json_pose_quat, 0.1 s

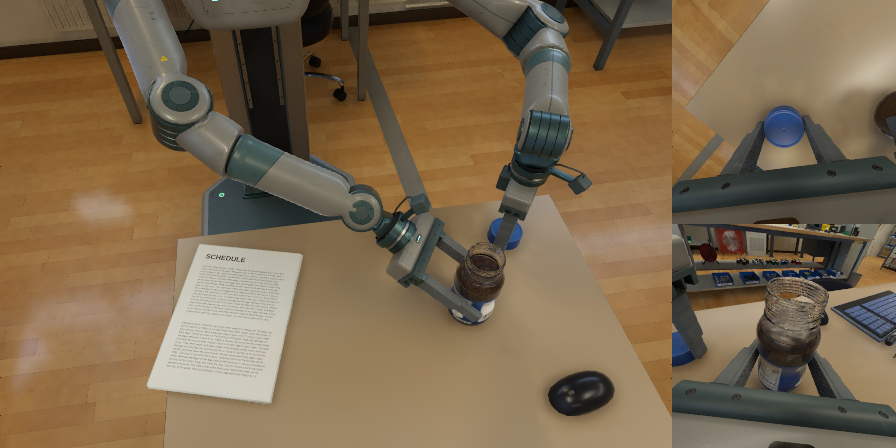R 742 348 56, 48 74 -47, 84 -55 0, 76. L 590 461 17, 0 0 -100, 80 -60 0, 64. Camera 1171 48 830, -63 8 -78, 14 99 -2
{"right": {"position": [0.742, 0.348, 0.056], "rotation": [0.244, -0.755, -0.408, -0.452], "gripper": 0.076}, "left": {"position": [0.590, 0.461, 0.017], "rotation": [0.001, -0.894, -0.448, 0.002], "gripper": 0.064}}

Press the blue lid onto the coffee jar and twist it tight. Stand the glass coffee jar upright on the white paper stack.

{"right": {"position": [0.742, 0.348, 0.055], "rotation": [0.243, -0.756, -0.408, -0.451], "gripper": 0.066}, "left": {"gripper": 0.054}}
